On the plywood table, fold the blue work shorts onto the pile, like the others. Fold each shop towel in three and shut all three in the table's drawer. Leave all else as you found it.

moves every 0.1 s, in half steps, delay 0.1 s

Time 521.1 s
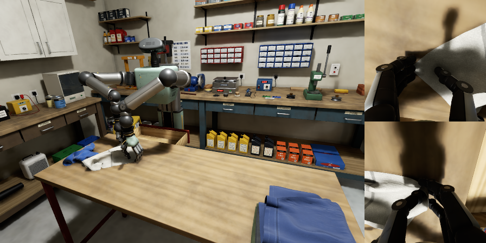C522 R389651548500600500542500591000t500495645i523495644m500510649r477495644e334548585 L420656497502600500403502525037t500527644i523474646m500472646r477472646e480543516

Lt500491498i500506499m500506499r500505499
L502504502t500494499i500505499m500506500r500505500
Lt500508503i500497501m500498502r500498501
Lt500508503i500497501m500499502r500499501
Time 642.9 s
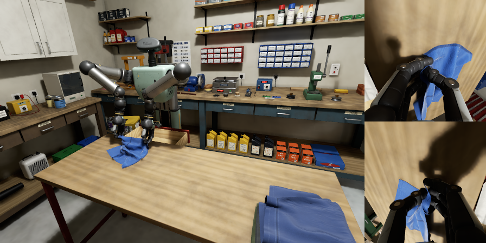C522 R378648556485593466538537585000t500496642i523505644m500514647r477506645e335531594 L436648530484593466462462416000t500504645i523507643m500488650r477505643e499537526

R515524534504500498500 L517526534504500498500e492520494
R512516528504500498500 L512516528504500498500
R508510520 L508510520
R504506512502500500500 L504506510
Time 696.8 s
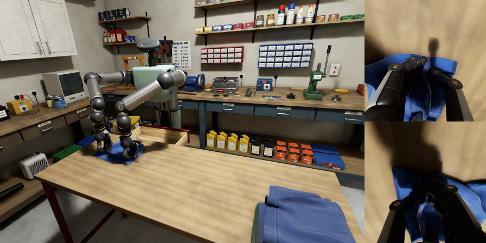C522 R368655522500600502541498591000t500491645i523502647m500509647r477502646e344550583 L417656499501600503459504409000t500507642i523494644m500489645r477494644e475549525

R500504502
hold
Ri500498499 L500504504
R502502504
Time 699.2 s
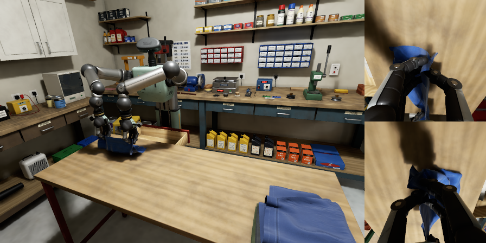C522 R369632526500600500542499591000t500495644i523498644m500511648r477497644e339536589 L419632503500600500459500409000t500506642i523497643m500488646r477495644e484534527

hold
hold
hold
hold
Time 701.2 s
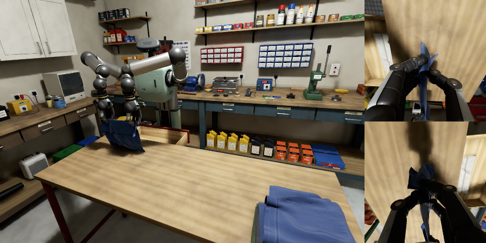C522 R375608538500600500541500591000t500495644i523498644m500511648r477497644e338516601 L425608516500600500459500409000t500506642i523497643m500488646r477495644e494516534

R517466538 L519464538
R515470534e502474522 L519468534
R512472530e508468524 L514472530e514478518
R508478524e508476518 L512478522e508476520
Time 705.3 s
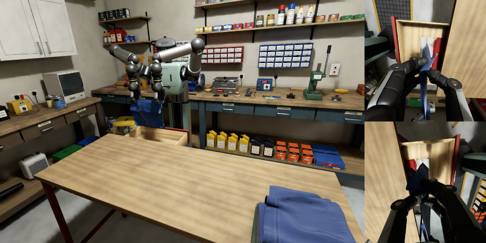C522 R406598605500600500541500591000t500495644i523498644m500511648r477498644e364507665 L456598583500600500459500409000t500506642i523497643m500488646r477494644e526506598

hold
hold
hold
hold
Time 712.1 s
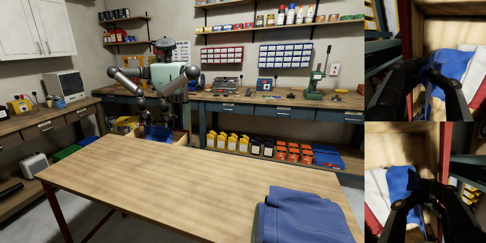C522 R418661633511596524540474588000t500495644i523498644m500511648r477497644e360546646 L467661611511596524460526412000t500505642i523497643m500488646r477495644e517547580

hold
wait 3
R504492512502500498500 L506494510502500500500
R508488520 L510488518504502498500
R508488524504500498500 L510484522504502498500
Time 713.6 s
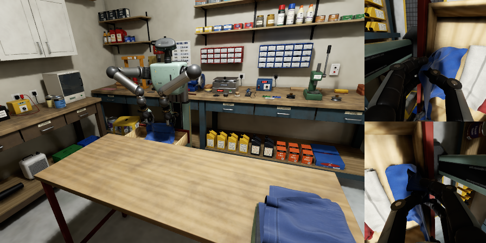C522 R421658640514594531539466585000t500495644i523498644m500511648r477497644e358547647 L471657618514594531461534414000t500505642i523497643m500488647r477495644e519546580

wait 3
R500502500 L500504502502500498500
R500508498502498498500 L498510500
R498514498 L496518498502500498500
R498518496504500498500 L496524496504500498500
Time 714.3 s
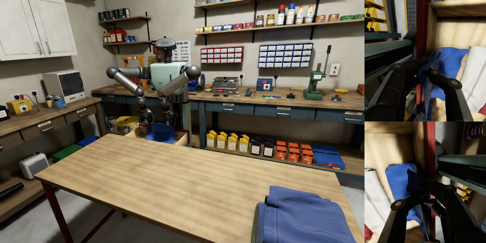C522 R421660639515594532538465585000t500495644i523498644m500511648r477497644e358547647 L470659617515594532461535415000t500505642i523497643m500488647r477495644e518547580

R498522492 L496528494
R496526492502500498500 L494530492502498500500
R494530488 L494532490502498500500
R494530486500500500500 L494530486
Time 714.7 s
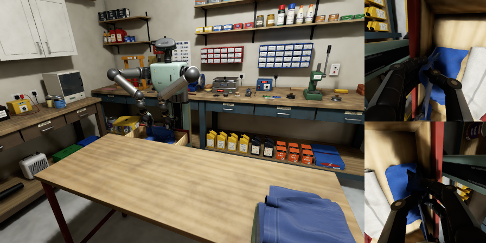C522 R420665637516593534538463585000t500495644i523498644m500511648r477497644e359551646 L469665616516593534462538415000t500505642i523497643m500488647r477495644e515551580

R492530484498500502500 L492528484498500502500
R492528482496500502500 L490526482496500502500
R492526482496500502500e514510490 L490526480494500502500e496530498
R490522480494500502500e510508492 L490524478494500502500e500530498
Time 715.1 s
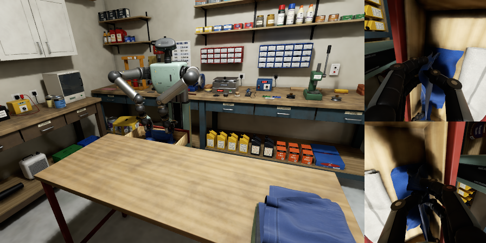C522 R419672633515593533538464585000t500495644i523498644m500511648r477497644e361555644 L467672611515593533462536415000t500505642i523497643m500488647r477495644e513555579

R490522476492500502500e504518498 L490522478494500504500
R490522476492500504500e500530500 L490522478492500504500
R488522478492500504500e498530500 L490522478492500504500
R488522478492500504500 L488522480492500504500
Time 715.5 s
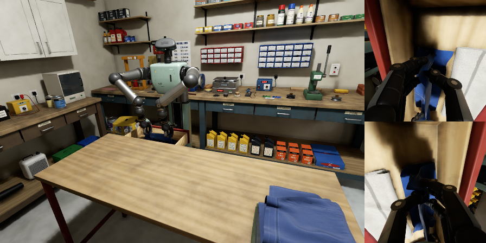C522 R416677628513595528539469587000t500495644i523498644m500511648r477497644e362559643 L465677606513595529461531413000t500505642i523497643m500488647r477495644e512560579

R490524480490500504500 L490524480490500504500
R492524480488500504500 L492524482488500504500
R494520482488500504500 L492520484488500506500
R494518486488500506500 L492518486488500506500
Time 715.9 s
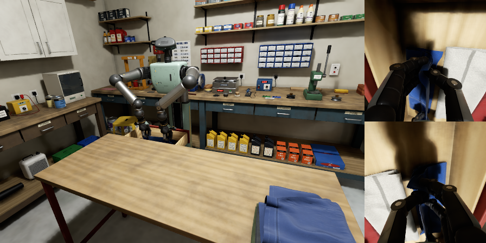C522 R414682623510597521540476589000t500495644i523498644m500511648r477497644e363563643 L463682601510597521460524411000t500505642i523497643m500488647r477495644e510562580

R496514490490500504500 L496514490492500504500
R496510494494500502500 L498510494494500502500
hold
R500500500
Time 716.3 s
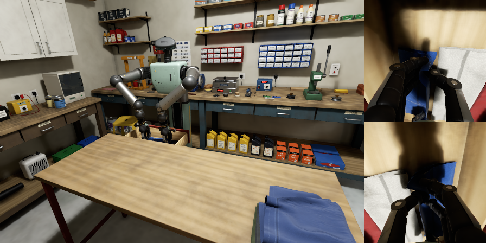C522 R413685620508598516540483590000t500495644i523498644m500511648r477497644e363564643 L462685599508598516459518410000t500505642i523497643m500488647r477495644e510564580

L500498502
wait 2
R500504502494502504500t500513493 L500502502494500504500t500492497
R500506502490502506500t500510495i500501500m500488496r500501500 L500506502488500506500t500496498i500498501m500507498r500499500e516516500
R500506502486500508500t500500499i500507502m500494498r500508502 L502506502484500508500t500505501i500492502m500501499r500493501
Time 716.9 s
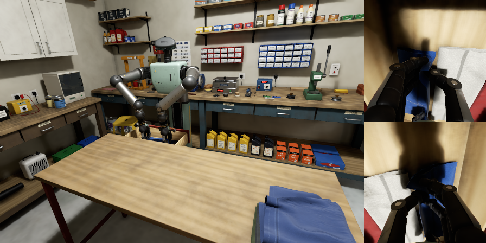C522 R413686620507599514541484590000t500495644i523498644m500511648r477497644e363564642 L462686599507599514459516410000t500505642i523497643m500488647r477495644e511564580

R500502500484500508500t500498500i500508502m500495498r500509502e492512506 L502502500482498508500t500508503i500492503m500501500r500494503e520514500
R500502500480500508500t500493500i500510502m500498498r500511502e482524514 L500500500482498508500t500512503i500490502m500496500r500491502
R498500500478500508500t500496501i500505501m500496498r500505501e484526514 L498498498480500508500t500508502i500495501m500498500r500496501
R500498498480500508500t500493501i500506501m500500499r500506501 L498496496480500508500t500507501i500494501m500495500r500495500
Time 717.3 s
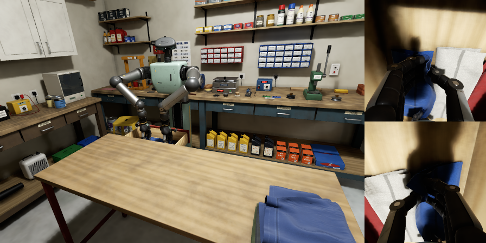C522 R412687619501600502541497591000t500492645i523505646m500510648r477505646e361567644 L462687598501600502459503409006t500512644i523489646m500488646r477488646e515567579

R498496496482500508500t500497500i500503500r500503500 L498496496482500508500t500502500i500498500m500499500r500498500
R498494496482500508500t500495500i500505500m500505500r500505500 L498496496482500510500t500504500i500495500m500496500r500496500e510510502
R498494496482500508500t500499500i500502500m500502500r500502500 L498496498482500508500t500502500i500498500m500498500r500498500
R498494498484500508500t500497500i500504500m500505500r500504500 L498494496484500508500t500505500i500495500m500495500r500495500
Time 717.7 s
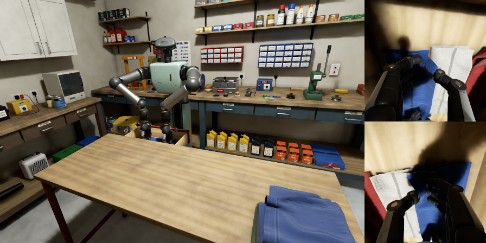C522 R412686618495599488541513590006t500487645i523511646m500510647r477511646e361568645 L461686597495599488459487410015t500517645i523484646m500484646r477484646e516568579

R498494498484500508500t500499500i500502500m500502500r500502500 L498492498484500508500t500502500i500498500m500498500r500498500
R498492498486500506500t500495500i500505500m500505500r500505500 L498492498486500506500t500505500i500496500m500496500r500496500
R498492496490500504500t500492500i500507500m500507500r500507500 L498494498490500504500t500507500i500493500m500493500r500493500
Rt500490500i500510500m500510500r500510500 L500496498494500502500t500510500i500490500m500490500r500490500
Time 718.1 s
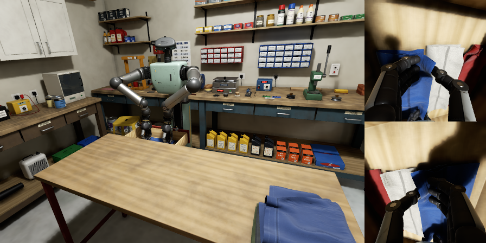C522 R411685617489597477540525588012t500484645i523514646m500514647r477514646e362568644 L461685596489597477460475412023t500521645i523480646m500481646r477481646e517569580

R500498500498500502500t500488500i500511500m500511500r500511500 L500496500t500511500i500489500m500489500r500489500
Rt500488500i500512500m500512500r500512500 Lt500512500i500489500m500488500r500488500
Rt500488500i500512500m500512500r500512500 Lt500511500i500490500m500490500r500490500
R500498502t500488500i500512500m500512500r500512500
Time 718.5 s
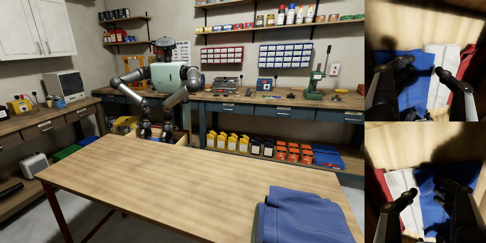C522 R411684616488596475539528588036t500472645i523526646m500526647r477526646e362568643 L460684595488596475461472412046t500532645i523469646m500469647r477469646e517569580

Rm500508500
hold
hold
R500486502t500503500i500498500m500498500r500498500 L500488502
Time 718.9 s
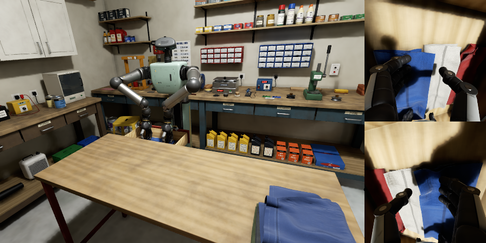C522 R411684616488596475539528588057t500462645i523537646m500537647r477537646e362568643 L460684595488596475461472412059t500539645i523462646m500462647r477462646e517569580

R500474500500500498500t500501500i500499500m500499500r500500501 L502474500502500500500
R500458500502500498500t500505499i500498500m500498500r500498500 L500458498
R500446500t500502500 L500446496502500498500t500502500i500498500m500498500r500498500
R498436500502500498500t500501500r500499500 L504436496504500496500t500505500i500495500m500495500r500495500
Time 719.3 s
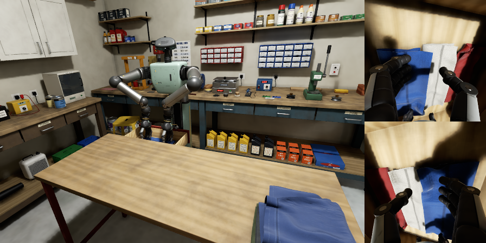C522 R411679616489596476540527588056t500463645i523537646m500536647r477537647e361565644 L460679595488596476461473412060t500539645i523462646m500462647r477462646e518565579

R496432504504500498500t500507499i500496500m500496500r500496500 L506428494506500496500t500508500i500492500m500492500r500492500
R494430506506500498500t500501500i500499500m500499500r500499500 L512424490506500496500t500509500i500491500m500491500r500491500
R494432508t500502500i500499500m500499500r500499500 L518426486506500496500i500494500m500494500r500494500
R492434510504500498500t500498500i500499500m500499500r500499500e486448518 L522426484506500496500
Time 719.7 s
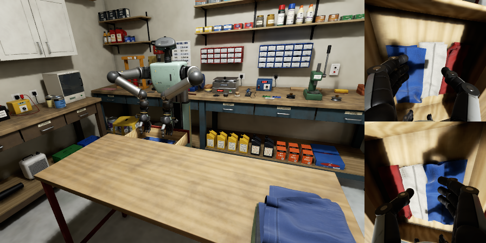C522 R410665617490597478540524588049t500467645i523534646m500534647r477534647e358555646 L462665593491597479460477411073t500546645i523455646m500455647r477455646e523555579

R490436512 L524426482506500498500t500501500
R494440510504500500500 L528430482506500498500t500504500i500496500m500496500r500496500
R496448512 L528434482506500496500t500506500i500494500m500494500r500494500
R496452512 L532434479506502496500i500495500m500495500r500495500e544456519
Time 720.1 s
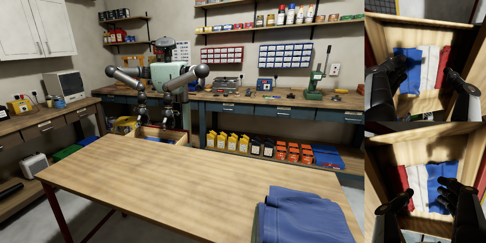C522 R409652619491598480540521589050t500466645i523534647m500534647r477534647e355544651 L467649589492598484460482410080t500549645i523452646m500452647r477452646e534545582

R498456514 L534436477506500496500
R500456516 L536438477506500496500
R500458516 L538440475504500496500
R500462514 L536444477504500498500
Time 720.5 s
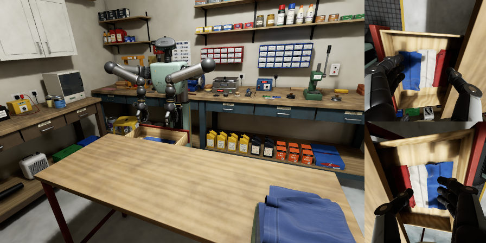C522 R408642621491598481540521589050t500465645i523534647m500533647r477534647e353537654 L474636585495599489459488410089t500554645i523447647m500447647r477447647e544536586

R500468514 L532452481504500498500e532474521
R500476510 L524462486e518466520
R500482508 L514474492502500498500e506474512
L506486498
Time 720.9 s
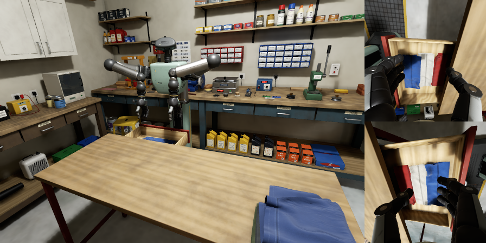C522 R408635624491598481540521589050t500465645i523534647m500533647r477534647e352533657 L481625580495600491459490409090t500555645i523447647m500447647r477447647e552531591

L502496500
hold
hold
R500498504 B499500500
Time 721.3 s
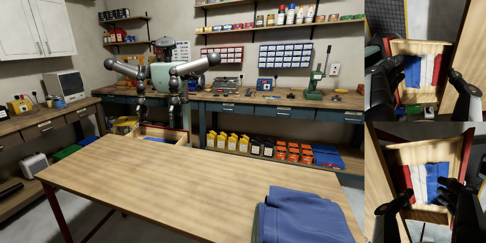C522 R408634624491598481540521589050t500465645i523534647m500533647r477534647e353532657 L482624580496600492459491409090t500555645i523447647m500447647r477447647e553529592

L500498504 B491500500
B478500500
B463500500
R504494512498500500500 B451500500
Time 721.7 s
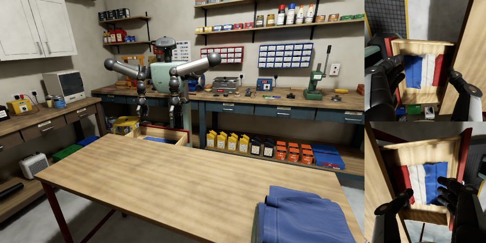C522 R409635627491598482540520589050t500465645i523534647m500533647r477534647e354532661 L483625582496600493459492409090t500555645i523447647m500447647r477447647e555529596

B444500501
B444500501
B450500500
B460499500
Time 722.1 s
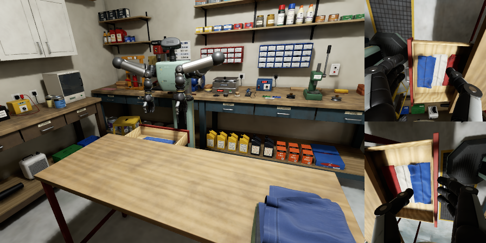C522 R420633649491598480540521589050t500465645i523534647m500533647r477534647e363532681 L493623605496600492459491409090t500555645i523447647m500447647r477447647e565529616

B474499500
B490500500
hold
hold
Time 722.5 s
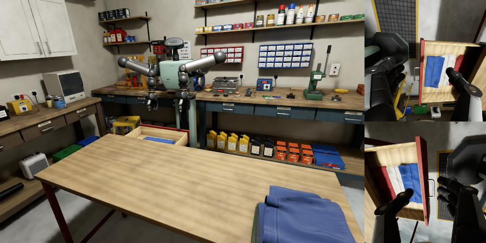C522 R425634661491598481540521589050t500465645i523534647m500533647r477534647e368532693 L498624616496600492459491409090t500555645i523447647m500447647r477447647e569529628

hold
hold
hold
hold
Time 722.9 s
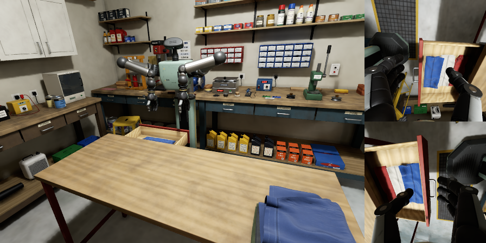C522 R424634659491598481540521589050t500465645i523534647m500533647r477534647e368532692 L497624614496600492459492409090t500555645i523447647m500447647r477447647e569529627

hold
hold
hold
R500502504498506500500t500501500i500498500m500498500r500498500
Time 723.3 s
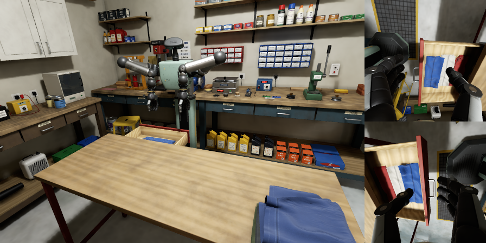C522 R424634659491598481540521589050t500465645i523534647m500533647r477534647e368532692 L498624615496600492459491409090t500555645i523447647m500447647r477447647e569529627

R502508508498512498500t500505500i500495500m500495500r500495500
R502516510498518496500t500508500i500492500m500491500r500492500
R502520510496524494500t500511500i500490500m500489500r500489500
R502524512496530494500t500512500i500488500m500488500r500488500
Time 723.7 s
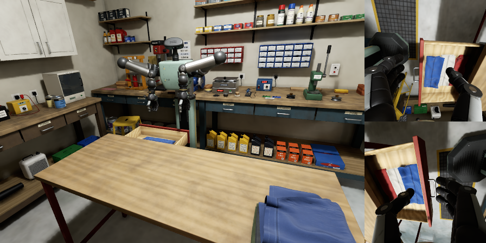C522 R425636660491598481548521585043t500469645i523529647m500529647r477529647e368533692 L498624615496600492459491409090t500555645i523447647m500447647r477447647e569529627

R504528516496532494500t500512500i500488500m500489500r500488500
R504528516496534494500t500505500i500495500m500495500r500495500
R504528516494536494500t500505500i500495500m500496500r500495500
R502530514494536494500t500502499i500499499m500498499r500498499
